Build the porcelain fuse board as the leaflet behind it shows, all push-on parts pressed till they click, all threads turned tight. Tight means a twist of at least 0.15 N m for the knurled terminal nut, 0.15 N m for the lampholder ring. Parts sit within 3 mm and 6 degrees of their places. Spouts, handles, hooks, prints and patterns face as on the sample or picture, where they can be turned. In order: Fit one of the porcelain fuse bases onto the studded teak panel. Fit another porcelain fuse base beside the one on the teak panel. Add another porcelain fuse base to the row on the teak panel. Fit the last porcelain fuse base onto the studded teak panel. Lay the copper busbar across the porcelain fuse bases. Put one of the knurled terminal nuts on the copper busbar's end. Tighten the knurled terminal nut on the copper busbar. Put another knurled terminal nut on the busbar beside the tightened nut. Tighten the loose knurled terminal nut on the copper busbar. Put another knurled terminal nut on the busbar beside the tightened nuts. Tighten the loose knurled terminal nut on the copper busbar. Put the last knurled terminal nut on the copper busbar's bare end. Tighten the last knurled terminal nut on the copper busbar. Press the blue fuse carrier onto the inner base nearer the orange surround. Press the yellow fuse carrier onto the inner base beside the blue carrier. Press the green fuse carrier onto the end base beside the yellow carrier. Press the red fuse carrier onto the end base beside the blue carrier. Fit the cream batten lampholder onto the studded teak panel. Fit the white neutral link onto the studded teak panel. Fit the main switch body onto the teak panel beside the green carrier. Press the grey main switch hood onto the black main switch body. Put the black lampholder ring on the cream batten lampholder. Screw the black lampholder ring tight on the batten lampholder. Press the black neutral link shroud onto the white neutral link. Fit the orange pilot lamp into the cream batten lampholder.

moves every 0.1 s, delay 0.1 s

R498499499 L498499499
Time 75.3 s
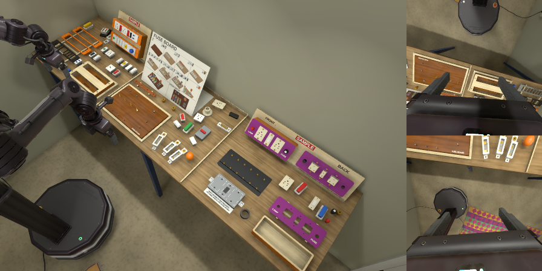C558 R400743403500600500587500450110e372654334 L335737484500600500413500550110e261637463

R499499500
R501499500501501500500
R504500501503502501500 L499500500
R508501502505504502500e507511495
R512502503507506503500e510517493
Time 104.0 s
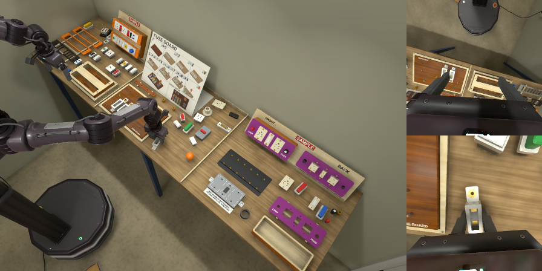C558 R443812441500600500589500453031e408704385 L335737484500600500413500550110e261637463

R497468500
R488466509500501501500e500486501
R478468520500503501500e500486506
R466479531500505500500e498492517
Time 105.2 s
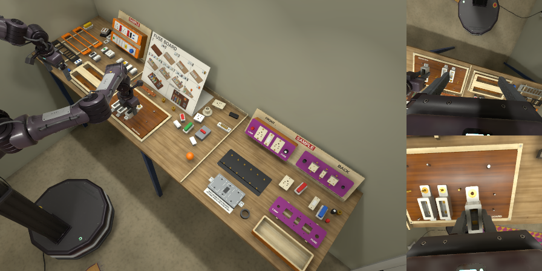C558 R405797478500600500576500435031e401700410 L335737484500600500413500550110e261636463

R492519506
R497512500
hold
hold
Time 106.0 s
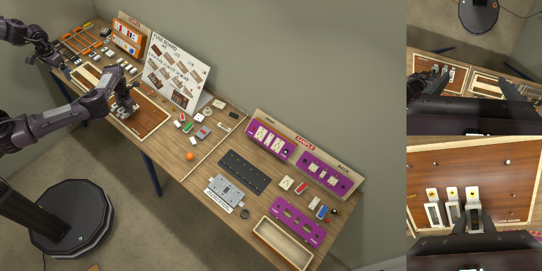C558 R401803481500600501575500434031e399704413 L335737484500600500413500550110e261636463

R499506499
R499503499500500500500
hold
hold
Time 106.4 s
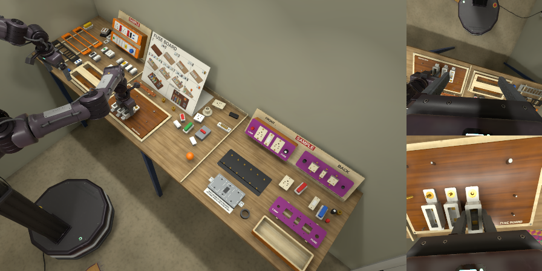C558 R401806481500600500575500433031e399705413 L335737484500600500413500550110e261636463

R498499499
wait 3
R499499499
hold
hold
R498499499
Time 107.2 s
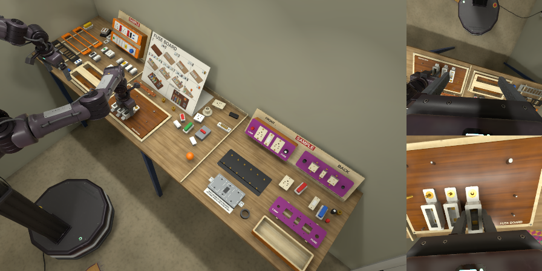C558 R401806481500600500575500433031e399705413 L335737484500600500413500550110e261636463

R498501499
R499503499
R499503499
R498503500
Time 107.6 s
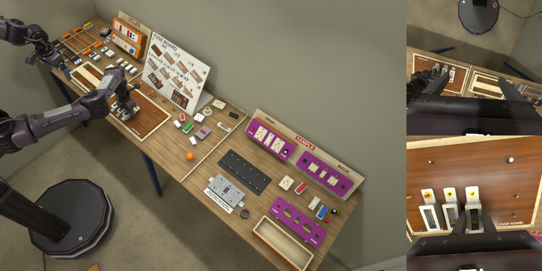C558 R401807481500600500575500433031e399705413 L335737484500600500413500550110e261636463

R498503500
R499503500
R499503499
R498503499
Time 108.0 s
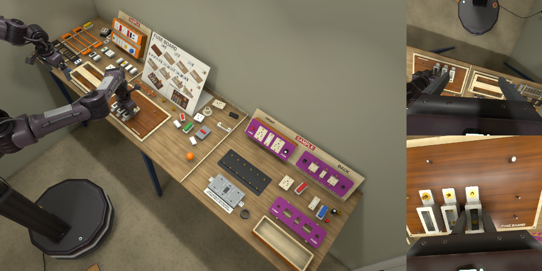C558 R401809481500600500575500433031e398707414 L335737484500600500413500550110e261636463

R498503499
R499503499
hold
hold
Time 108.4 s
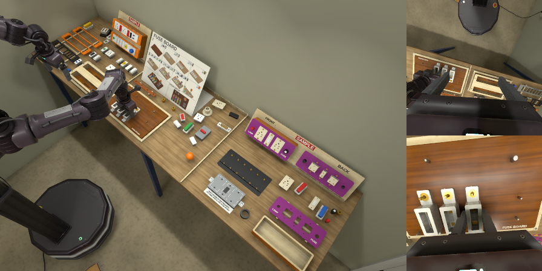C558 R401810481500600500575500433031e398707414 L335737484500600500413500550110e261636463

hold
R498501499500500500510
R498499499500500500506
hold
hold
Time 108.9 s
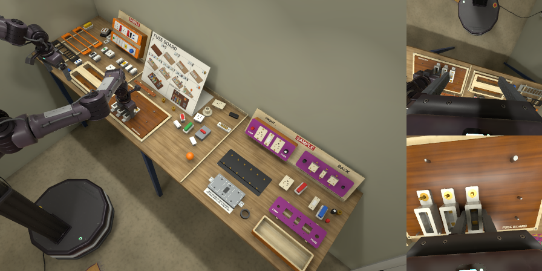C558 R401810481500600500575500433031e398707414 L335737484500600500413500550110e261637463

hold
hold
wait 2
R499486499 L489513496500491499467
R499472497500499500500 L479529491500481499500
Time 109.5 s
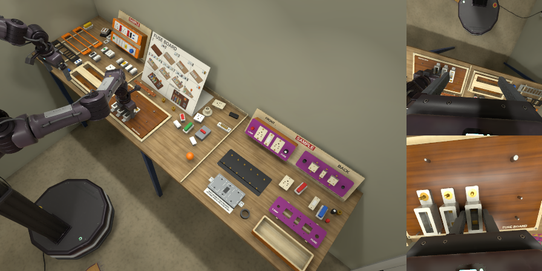C558 R401810481500600500575500434037e399706414 L335737484500600500413500548110e260637464

R499462486500490500500 L470542487500473500500
R499461470500480500500e514474470 L466549485500467500500
R500469453500469500500 L464552483500465500500e496524536
R500479440500460500500 L464553483501465500500e498530538
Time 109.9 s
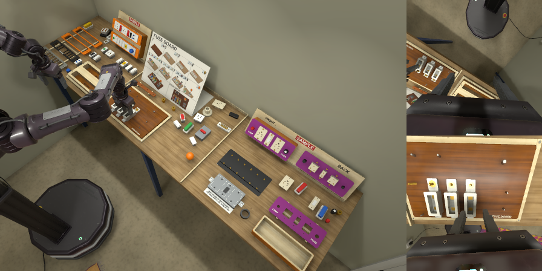C558 R401794472500600500587500451037e405696399 L322757479500600500400500507077e257643477

R500485436500457500500 L465553484501465500500e502531533
R500486439499458500500 L464552484500465500500e505532530
R499488452499467500500 L464551485500466500500e503541534
R499492467499477500500 L466549486500468500500e502545533
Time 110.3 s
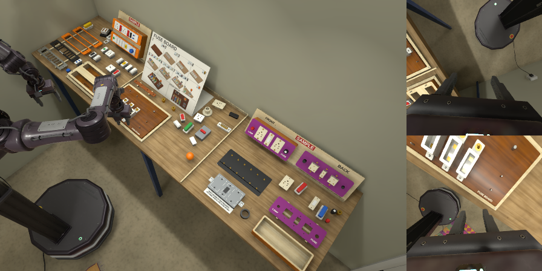C558 R402788446500600501599500510037e408694374 L307780471500600500410500456077e258658491

R499496483499488500500 L473540490500474499500e499543527
L482527493500482499500e494537522
L490513496500491500500e495523512
R499500499500500500500 Le498508504
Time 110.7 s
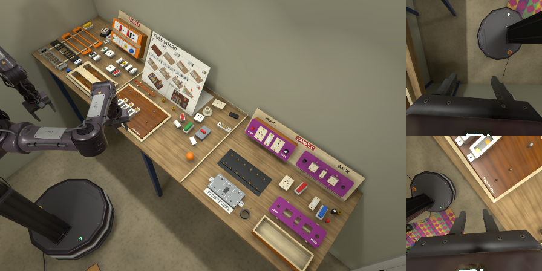C558 R402786440500600500597500526037e407694370 L297796467500600500431500428077e256674501

hold
hold
hold
hold
